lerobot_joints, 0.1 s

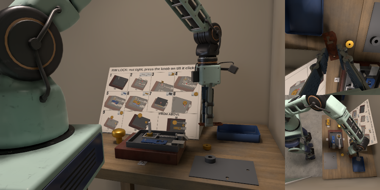R joints 30 45 -12 85 11 52 38, 478 -345 87, -1 0 -100, -99 -12 1, 25. Torso joints 435. Base. Camera -299 -247 304, 97 15 -16, 15 -99 -5
{"j1.pos": 29.6, "j2.pos": 45.1, "j3.pos": -11.9, "j4.pos": 85.0, "j5.pos": 10.6, "j6.pos": 51.6, "j7.pos": 38.1, "grip.pos": 18, "t1.pos": 435.5, "forward.pos": 0.0, "left.pos": 0.0, "turn_left.pos": 0.0}

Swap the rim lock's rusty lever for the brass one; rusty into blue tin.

{"j1.pos": 33.1, "j2.pos": 51.5, "j3.pos": -10.6, "j4.pos": 72.8, "j5.pos": 10.1, "j6.pos": 56.7, "j7.pos": 33.0, "grip.pos": 13, "t1.pos": 435.5, "forward.pos": 0.0, "left.pos": 0.2, "turn_left.pos": 0.0}
